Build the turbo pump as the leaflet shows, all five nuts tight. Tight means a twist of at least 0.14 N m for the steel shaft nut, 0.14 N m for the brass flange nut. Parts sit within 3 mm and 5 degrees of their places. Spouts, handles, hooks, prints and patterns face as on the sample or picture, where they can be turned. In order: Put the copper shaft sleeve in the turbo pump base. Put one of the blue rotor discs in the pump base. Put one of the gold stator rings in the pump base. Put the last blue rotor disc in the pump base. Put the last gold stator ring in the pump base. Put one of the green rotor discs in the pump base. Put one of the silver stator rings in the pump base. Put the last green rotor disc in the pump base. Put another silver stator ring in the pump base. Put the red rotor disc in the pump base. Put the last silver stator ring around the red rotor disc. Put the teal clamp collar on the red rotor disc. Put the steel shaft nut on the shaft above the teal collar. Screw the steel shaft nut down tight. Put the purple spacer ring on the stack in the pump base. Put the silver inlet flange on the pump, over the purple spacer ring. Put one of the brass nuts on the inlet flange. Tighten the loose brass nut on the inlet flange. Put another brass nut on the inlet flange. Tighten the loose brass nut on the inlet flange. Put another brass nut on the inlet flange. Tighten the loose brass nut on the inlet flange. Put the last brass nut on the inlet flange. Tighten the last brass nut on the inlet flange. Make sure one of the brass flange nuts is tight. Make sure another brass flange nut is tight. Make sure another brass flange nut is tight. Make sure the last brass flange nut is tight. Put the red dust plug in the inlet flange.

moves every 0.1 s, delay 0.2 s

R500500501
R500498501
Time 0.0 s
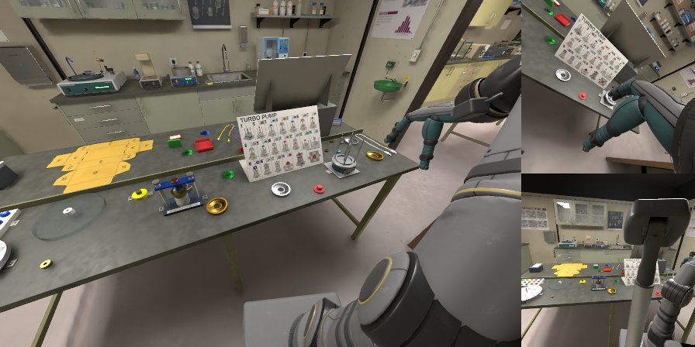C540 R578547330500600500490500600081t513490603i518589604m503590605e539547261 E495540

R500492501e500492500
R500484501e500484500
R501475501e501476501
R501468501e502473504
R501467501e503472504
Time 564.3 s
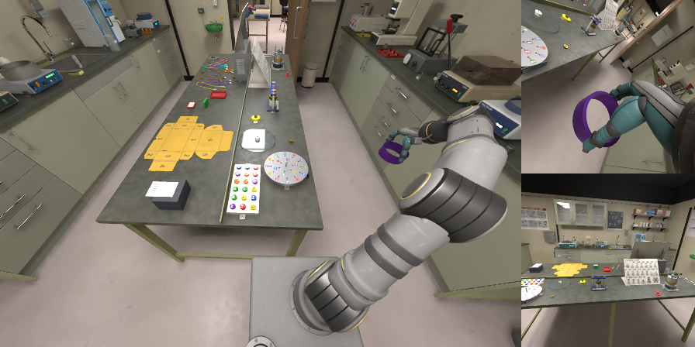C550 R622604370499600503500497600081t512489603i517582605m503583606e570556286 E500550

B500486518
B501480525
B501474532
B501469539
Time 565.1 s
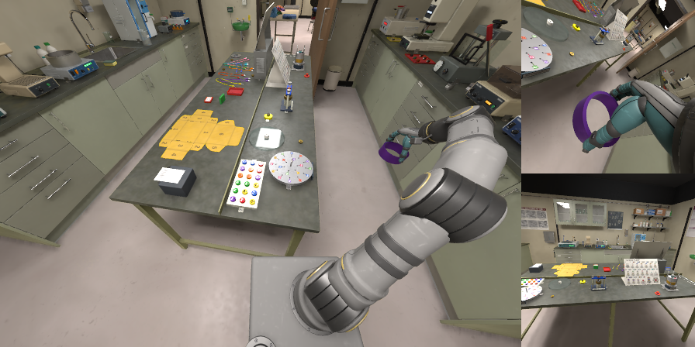C550 R622604370500600503500497600081t512489603i517582605m503583606e570555286 E500550

B503446569
B504443574
B504440578
B505437582
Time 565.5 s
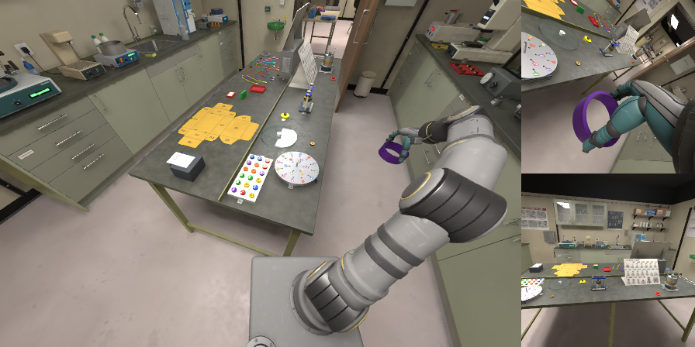C550 R622604370500600503500497600081t512489603i517582605m503583606e569555286 E500550

B505434585
B506432587
B505430589
B506429591
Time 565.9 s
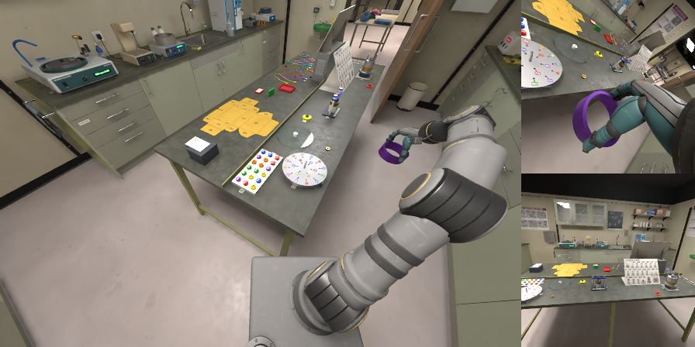C550 R622604370500600503500497600081t512489603i517582605m503583606e569555286 E500550

B506429592
B506429592
B506430591
B506430590
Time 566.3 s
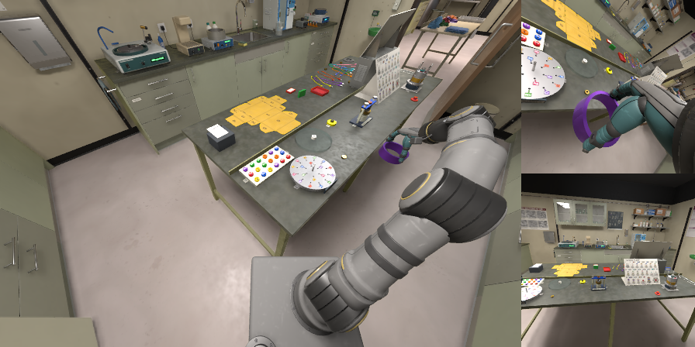C550 R622604370499600503500497600081t512489603i517582605m503583606e569556286 E500550

B505432588
B505433586
B505436582
B505438579
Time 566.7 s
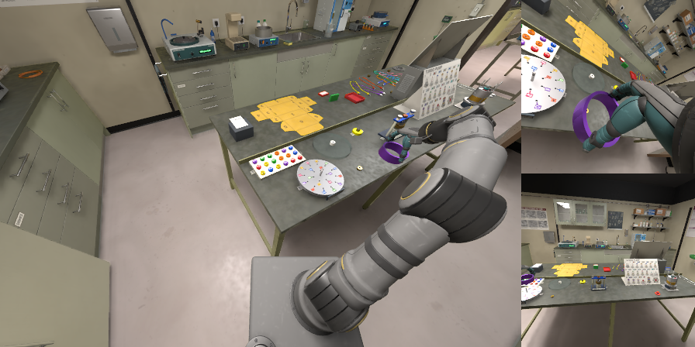C550 R622604370499600503500497600081t512489603i517582605m503583606e569556286 E500550

B504442575
B503445571
B503449566
B503453560
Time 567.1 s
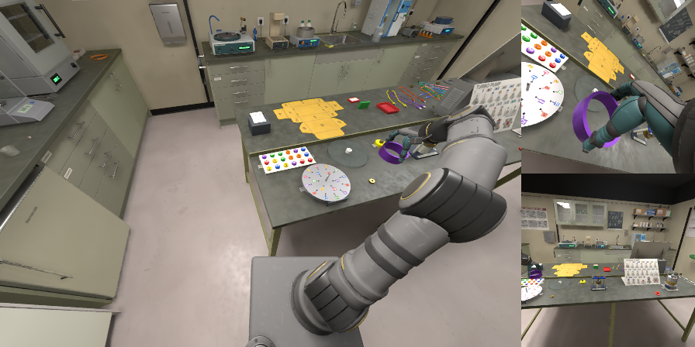C550 R622604370499600503500497600081t512489603i517582605m503583606e569556286 E500550

B502458554
B502463548
B501468542
B501473535
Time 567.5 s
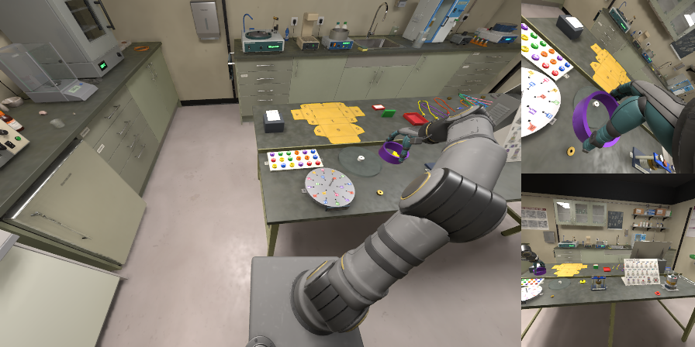C550 R622604370499600503500497600081t512489603i517582605m503583606e570556286 E500550

B500478528
B500484520
B500490513
hold
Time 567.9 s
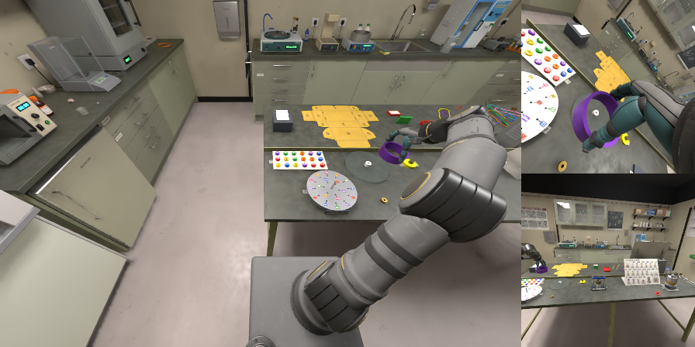C550 R622604370499600503500497600081t512489603i517582605m503583606e570556286 E500550

hold
hold
hold
hold
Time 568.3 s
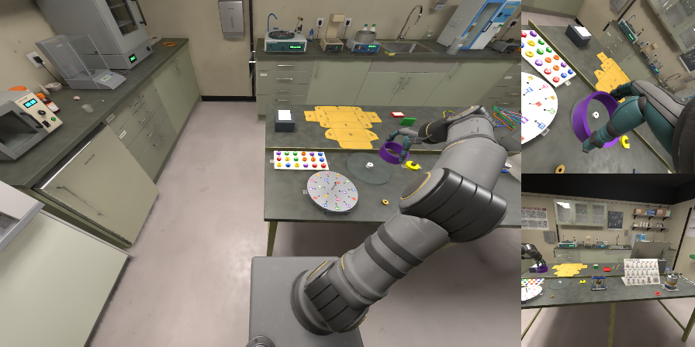C550 R622604370499600503500497600081t512489603i517582605m503583606e571556286 E500550

hold
B500498500
B500495500
B500490500
B500486500
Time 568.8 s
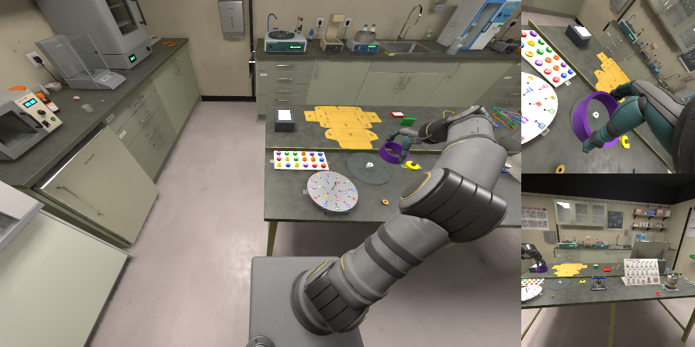C550 R622604370500600503500497600081t512489603i517582605m503583606e571555286 E500550

B499482500
B499478500
B499474500
B500470500
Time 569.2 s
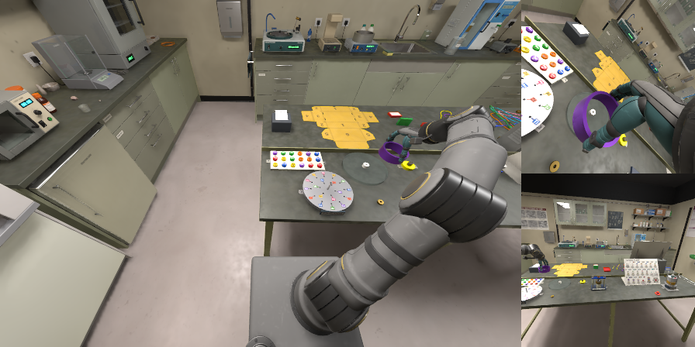C550 R622604370500600503500497600081t512489603i517582605m503583606e570555286 E500550

B500466500
B499463500
B499459500
B499455500
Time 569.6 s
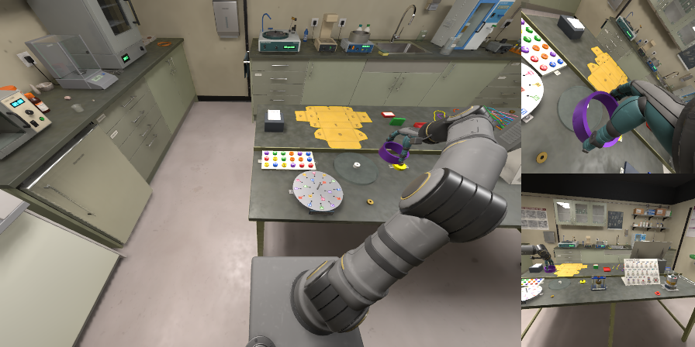C550 R622604370500600503500497600081t512489603i517582605m503583606e570555286 E500550

B499451500
B499449500
B499446500
B499442500
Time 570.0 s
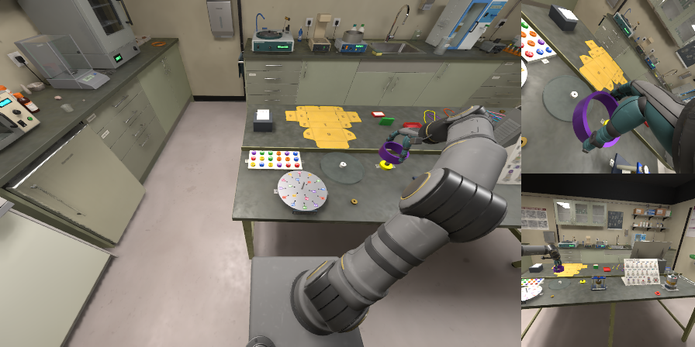C550 R622604370500600503500497600081t512489603i517582605m503583606e569555286 E500550

B499439500
B499436500
B498434500
B498432500
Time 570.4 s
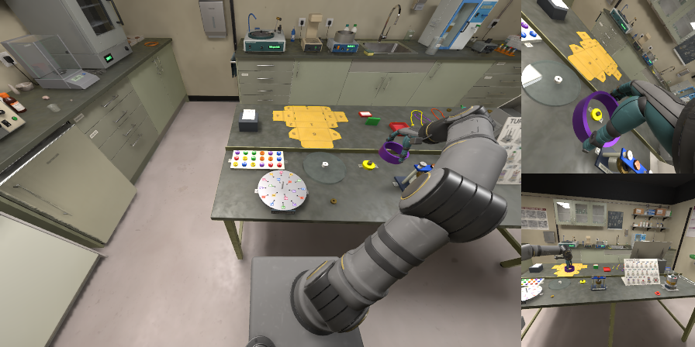C550 R622604370499600503500497600081t512489603i517582605m503583606e568555286 E500550

B498430500
B499427500
B499425500
B498423500
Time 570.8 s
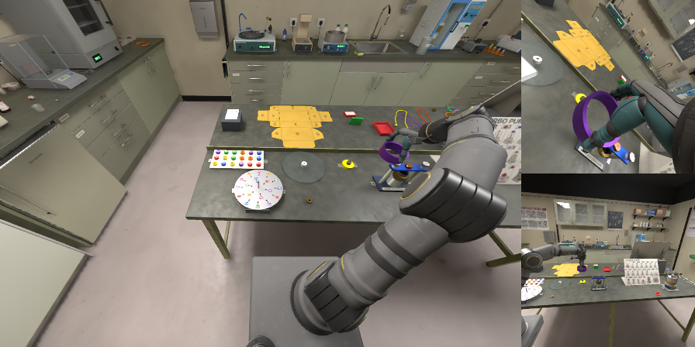C550 R622604370500600503500497600081t512489603i517582605m503583606e568555286 E500550

B498422500
B498421500
B499420500
B498419500
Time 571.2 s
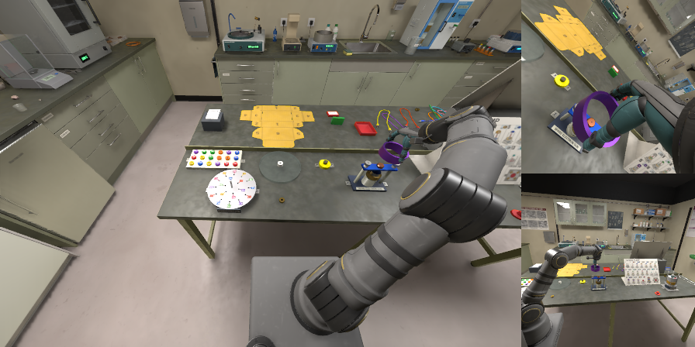C550 R622604370499600503500497600081t512489603i517582605m503583606e567556286 E500550

B498418500
B498418500
B498417500
B498417500
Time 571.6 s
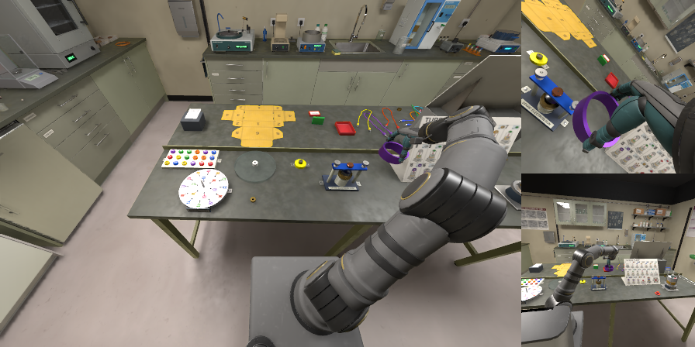C550 R622604370499600503500497600081t512489603i517582605m503583606e567556286 E500550

B498417499
B499418499
B499419500
B498420500
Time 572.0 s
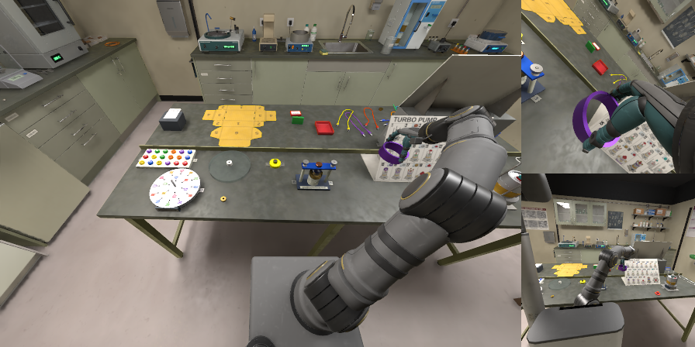C550 R622604370499600503500497600081t512489603i517582605m503583606e567556286 E500550

B498420500
B498421500
B499423500
B498425500
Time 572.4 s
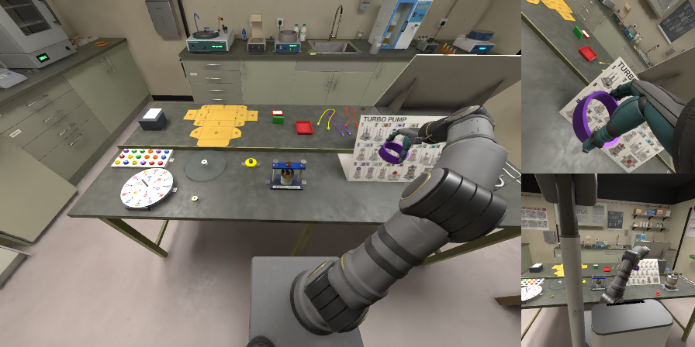C550 R622604370500600503500497600081t512489603i517582605m503583606e567555286 E500550

B498426500
B498428500
B499430500
B499433500
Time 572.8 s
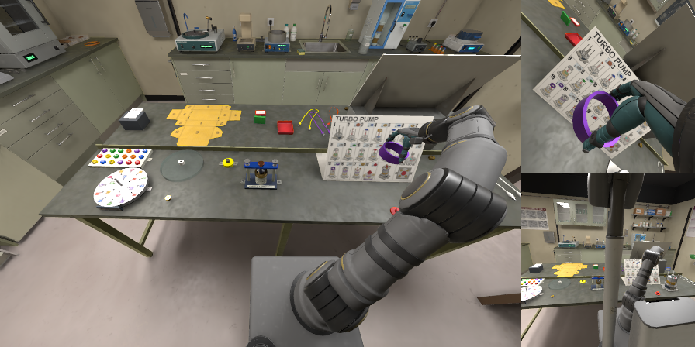C550 R622604370499600503500497600081t512489603i517582605m503583606e567556286 E500550

B499435500
B499438500
B499441500
B499444500
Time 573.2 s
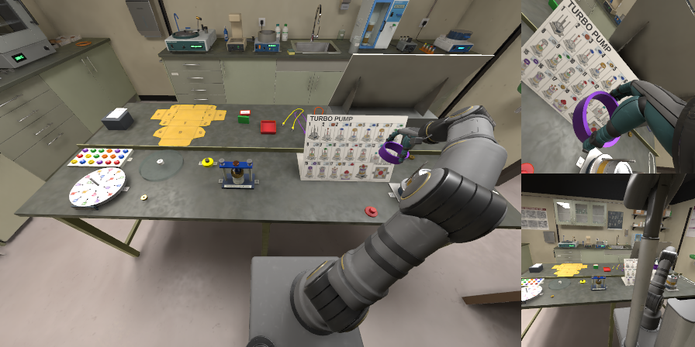C550 R622604370499600503500497600081t512489603i517582605m503583606e568556286 E500550

B499447500
B499450500
B499453500
B499457500
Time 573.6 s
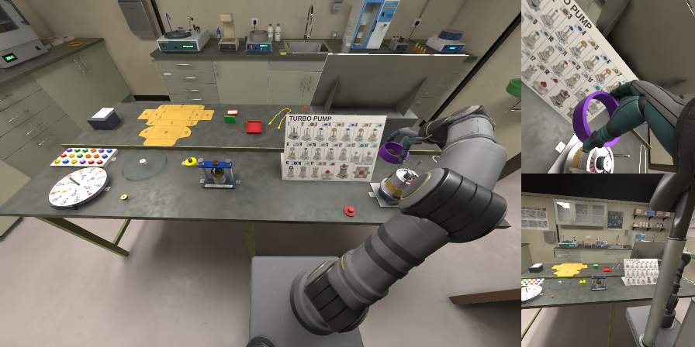C550 R622604370499600503500497600081t512489603i517582605m503583606e568556286 E500550

B499461500
B499465500
B499468500
B499472500
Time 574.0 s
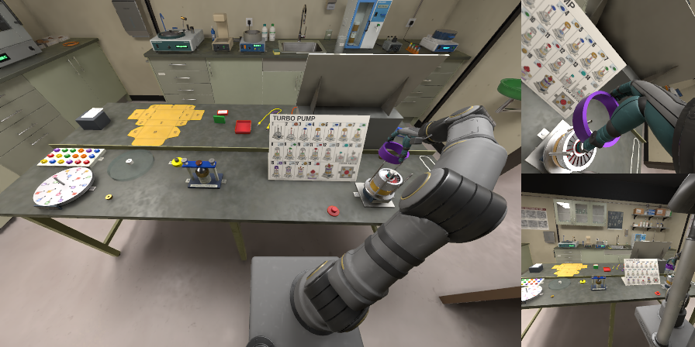C550 R622604370499600503500497600081t512489603i517582605m503583606e569556286 E500550

B499476500
B500480500
B500484500
B500488500
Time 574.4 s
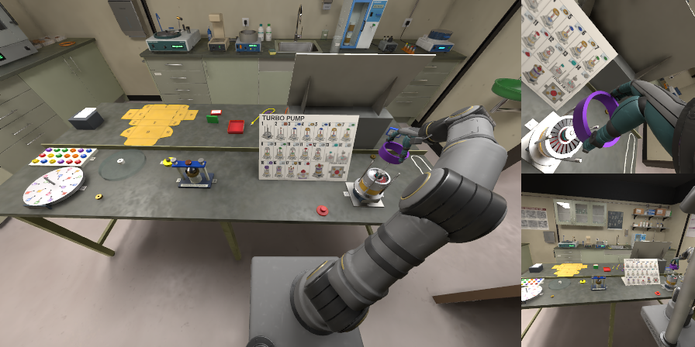C550 R622604370499600503500497600081t512489603i517582605m503583606e570556286 E500550

B500493500
hold
hold
hold
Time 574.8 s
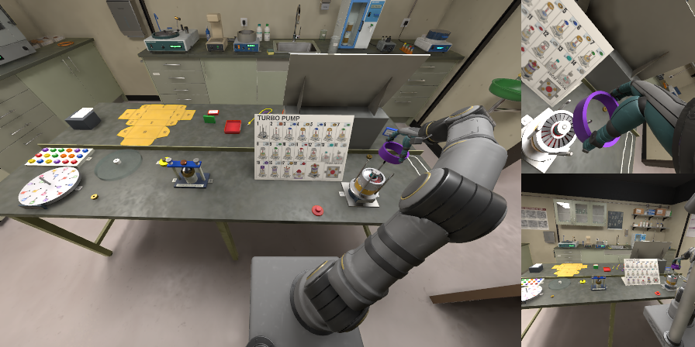C550 R622604370499600503500497600081t512489603i517582605m503583606e571556286 E500550

hold
hold
R494506495500501500500
R487514491499502500500
R483520487
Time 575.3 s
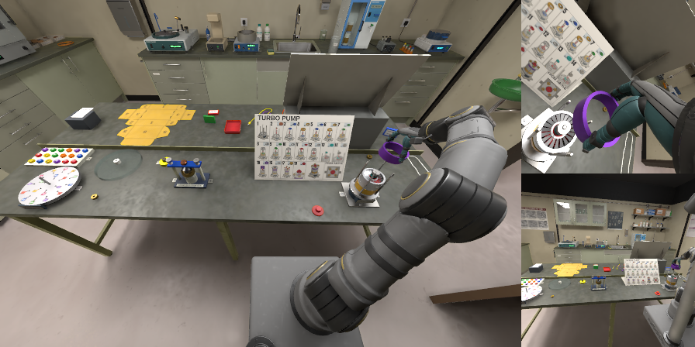C550 R622604370499600503500497600081t512489603i517582605m503583606e571556286 E500550

R483520488499502499500
R489514492
hold
hold
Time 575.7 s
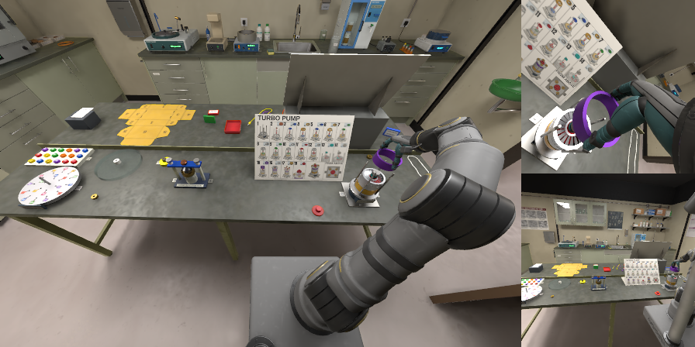C550 R617610366500600502502498600081t512489603i517582605m503583606e567552283 E500550

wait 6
R499500500
hold
hold
hold
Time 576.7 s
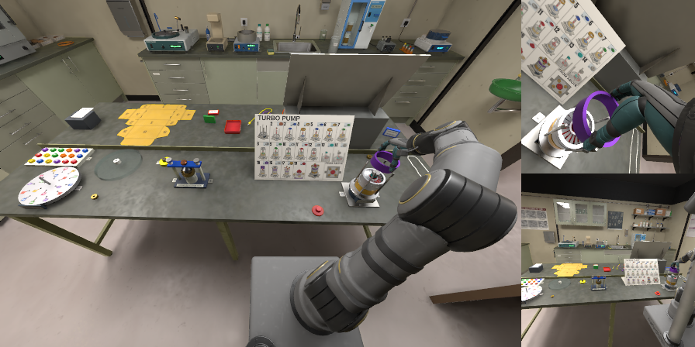C550 R616611366500600502502498600081t512489603i517582605m503583606e566552282 E500550

R499499501499500499500
R499499501498500497500
R499499502497500496500
R498498502497500496500
R499498501498500497500
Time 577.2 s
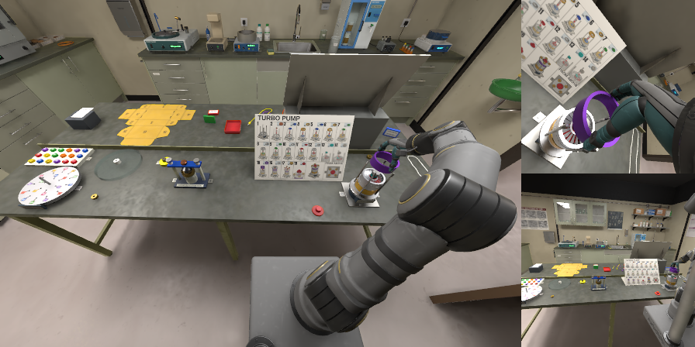C550 R616612366501600501502499600081t512489603i517582605m503583606e566551282 E500550

hold
R500499500
hold
hold
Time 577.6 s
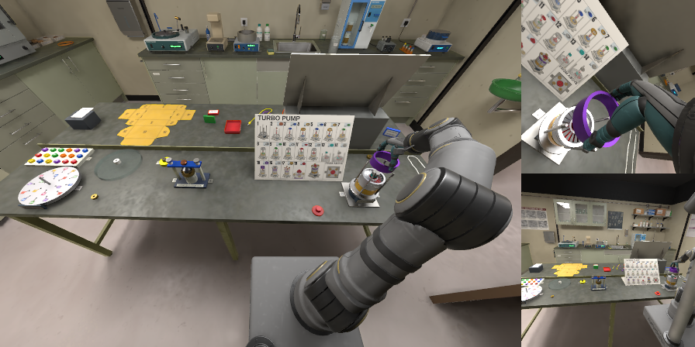C550 R616611366505600499503501600081t512489603i517582605m503583606e565551283 E500550

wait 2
R501503500
R501507499
R501510499
R500510500
R500507500
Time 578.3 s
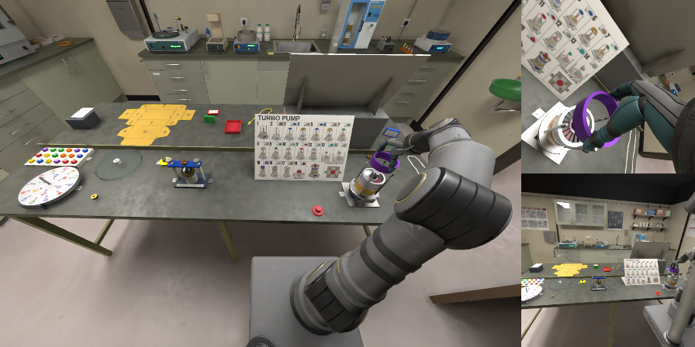C550 R616613366505600499502501600081t512489603i517582605m503583606e565551283 E500550

hold
hold
R500499500
hold
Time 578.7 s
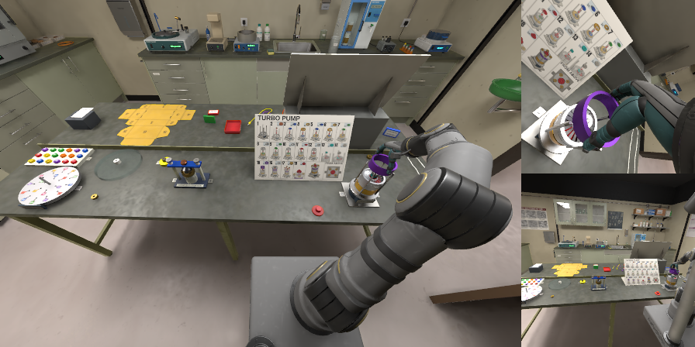C550 R616616366505600499502501600081t512489603i517582605m503583606e565552283 E500550

hold
R500503501
R500507501
R500510501
R500510500
R500506500
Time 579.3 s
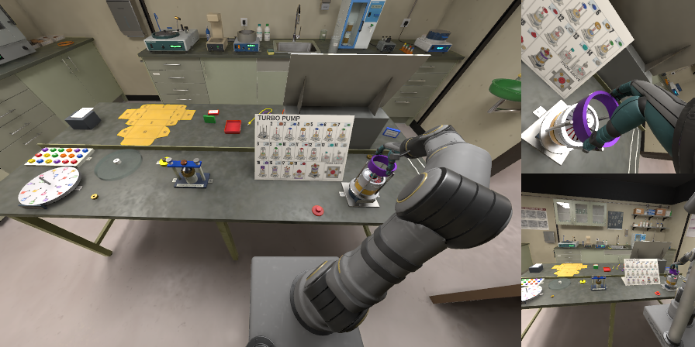C550 R616617366505600499502501600081t512489603i517582605m503583606e566552283 E500550

R500503500
hold
hold
hold
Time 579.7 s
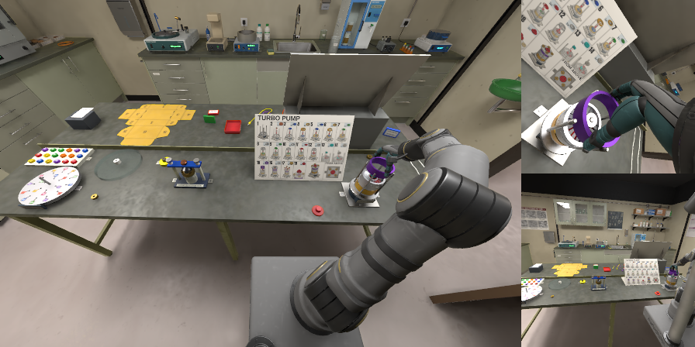C550 R616619366505600499502501600081t512489603i517582605m503583606e566552283 E500550

R500506500
R500514500
R500520500
R500520500
R500517500
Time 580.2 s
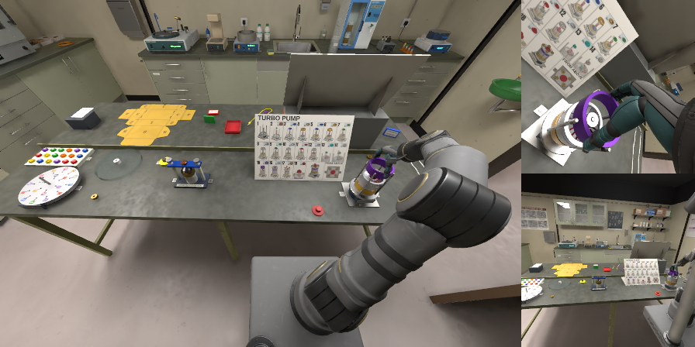C550 R616621366505600499502501600081t512489603i517582605m503583606e567552284 E500550

R500512500
R500506500
hold
hold
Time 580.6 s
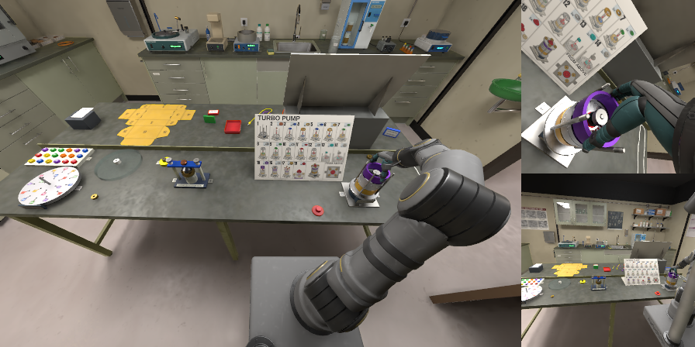C550 R616628366505600499502501600081t513489603i517582605m503583606e568553284 E500550

hold
R500501501t500510503i500491501m501497500
Rt500501500i500499500m500500501
Rt500499500i500501500m500501500
R500501500t500499499i500502500m500502500
Rt500499499i500502501m500502500
Rt500498498i500502500m500503500
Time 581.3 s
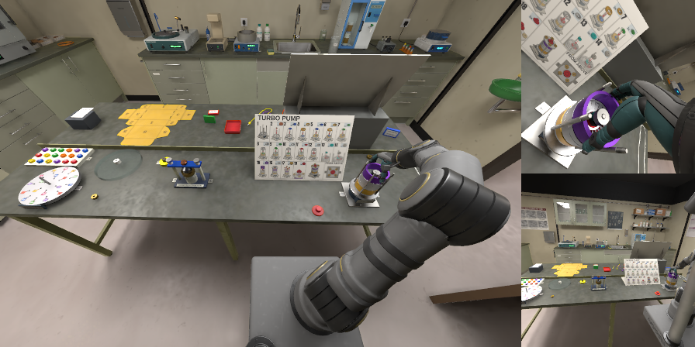C550 R616628366505600499502501600081t513487602i518583605m503584607e569554285 E500550

Rt500495497i500508497m500508497
Rt500497499i500509496
Rt500500501i500507497m500506497
Rt500502501i500502499
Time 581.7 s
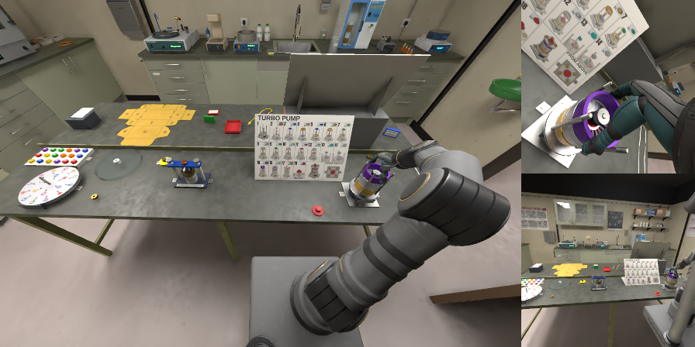C550 R616628366505600499502501600081t513485600i518587604m503588606e569554285 E500550

hold
hold
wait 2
R500492500
R500478500
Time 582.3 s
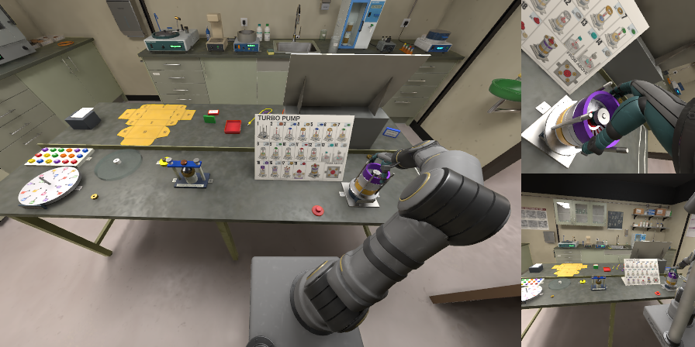C550 R616628366505600499502501600081t513485601i518594602m503594603e569554285 E500550

R496462500500499500500
R489449501500497501500
R474454500500493501500
R455472500501487501500
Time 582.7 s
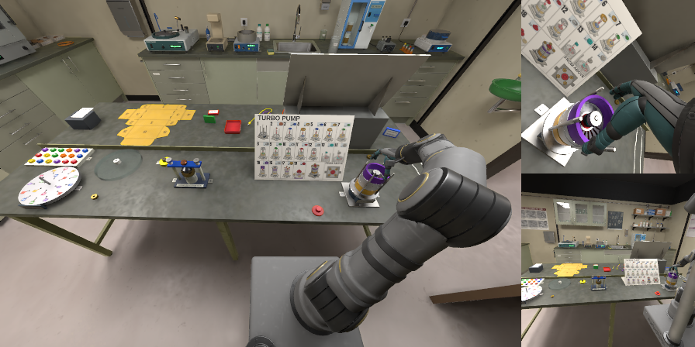C550 R616621366505600499502501600081t513485601i518594602m503594603e567553284 E500550

R438492499501483501500
R429505498500480501500
R427510498500480501500
R427511498500479501500
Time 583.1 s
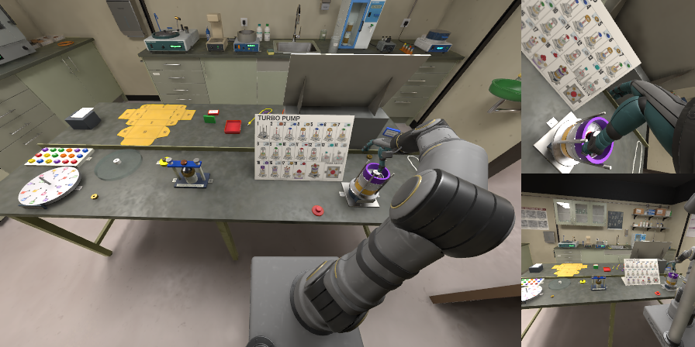C550 R601612366505600500488500599081t513485601i518594602m503594603e560549280 E500550

R427511499500479501500
R427510499500479501500
R427510499500480501500
R427511498500480501500
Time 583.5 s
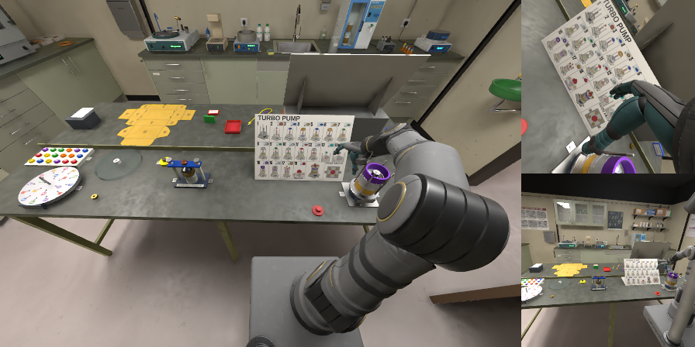C550 R577616365504600501465500594081t513485601i518594602m503594603e552546276 E500550

R427511498500479501500
R427511499500479501500
R428511499500479501500
R428510499500480501500
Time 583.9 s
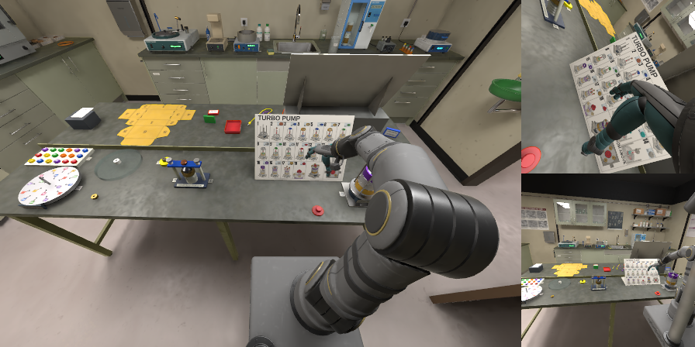C550 R553619364503600502444500583081t513485601i518594602m503594603e547545274 E500550

R428510499500480501500
R427510498500479501500
R427511498500479501500
R428510499500479501500
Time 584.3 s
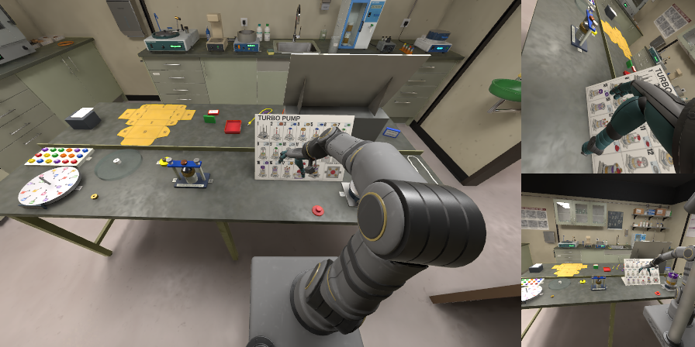C550 R528623364502600503426499567081t513485601i518594602m503594603e545545275 E500550

R428510499499480502500
R428510499499480501500e506511534
R427511498500480501500e503514538
R427510498500479501500e497517540
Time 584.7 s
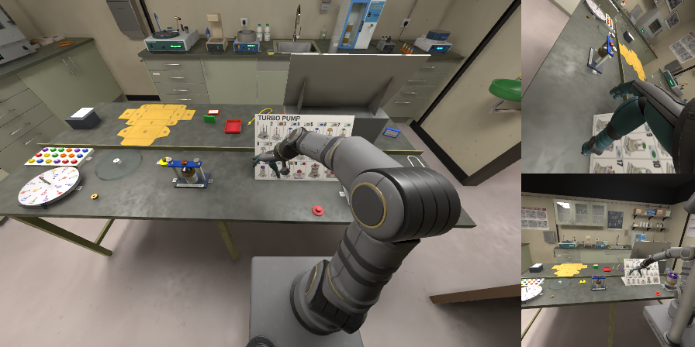C550 R504626363500600502412499548081t513485601i518594602m503594603e546547282 E500550

R427510497500480502500
R428509495500480502500
R430508488500482501500
R434506477500485501500
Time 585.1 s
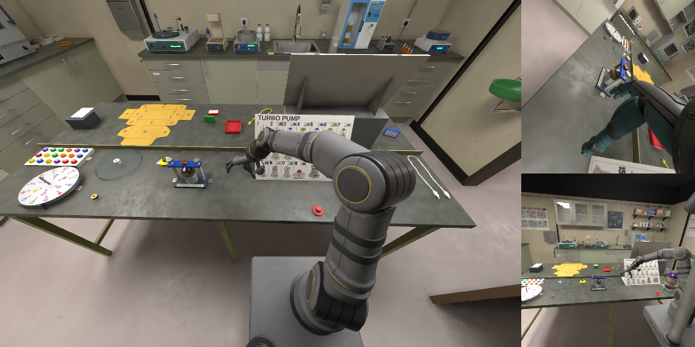C550 R480630362499600502404499526081t513485601i518594602m503594603e545552295 E500550

R437504469500489501500
R437504466500492501500
R436504469500494501500
R433507474500496501500
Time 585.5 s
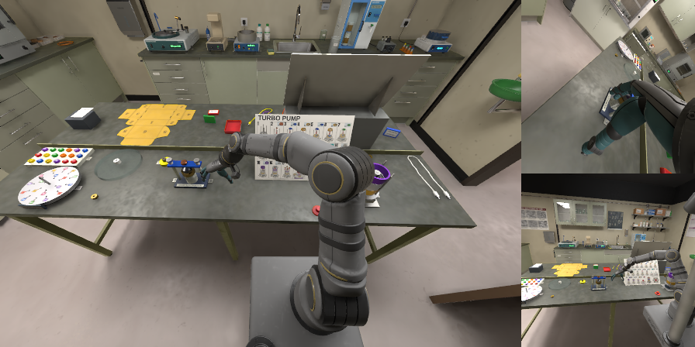C550 R458632355498600501400498510081t513485601i518594602m503594603e538557303 E500550

R431508479500497501500
R430509482500497501500
R436508485500497501500
R447507487
